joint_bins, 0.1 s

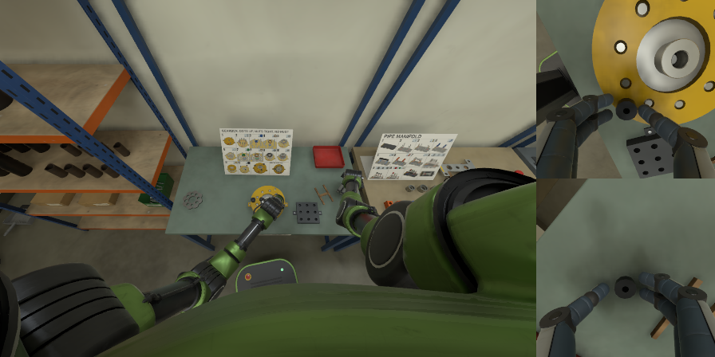R joints 37 23 40 -15 -27 -158, 499 -553 839, -3 3 -100, -67 74 4, 38, tips 0 -30 146, 12 25 146, -12 25 147. L joints -48 3 79 -13 -44 -161, 406 -111 904, 0 0 -100, 83 -56 0, 32, tips 0 25 146, 12 -24 147, -12 -24 147. Torso joints 839. Base. Head -11 60. Camera 98 -14 1828, 49 -9 -87, -19 -98 0

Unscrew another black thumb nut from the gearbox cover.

128 128 128 128 128 128 80 128 128 128 128 128 128 128 128 128 128 128 128 128 128 128 47 128 126 128 128 130 128 128 130 128 128 128 128 128 128 128
